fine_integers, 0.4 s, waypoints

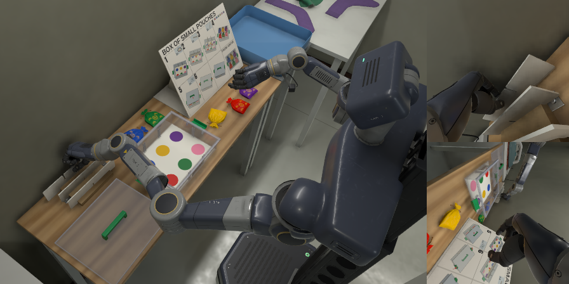R 500 -259 193, 82 -7 -58, 8 100 0, 25, tips 15 19 124, 15 74 125, 6 44 74, -10 40 66, -22 39 60. L 776 309 54, 23 50 -83, -96 -2 -28, 0, tips 15 -39 125, 16 -54 126, 6 -44 74, -10 -40 66, -21 -39 60. Base. Camera 97 636 1086, 28 -54 -79, -83 -55 9
50003,-25947,19316,929,21825,-429,2456,1527,1919,12434,1532,7398,12549,602,4352,7437,-1011,4017,6620,-2167,3883,5951,77574,30916,5391,-19027,17319,2381,0,1474,-3918,12527,1621,-5447,12614,615,-4363,7446,-999,-3998,6571,-2139,-3902,5959,0,0,0

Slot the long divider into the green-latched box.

50021,-25936,19370,985,21888,-566,2430,1520,1880,12440,1520,7417,12550,595,4329,7460,-1019,4044,6594,-2144,3890,5952,77561,30915,5561,-19028,17322,2384,0,1674,-5017,12127,1821,-4447,12214,617,-4371,6981,-997,-3997,6160,-2042,-4005,5551,36,27,8
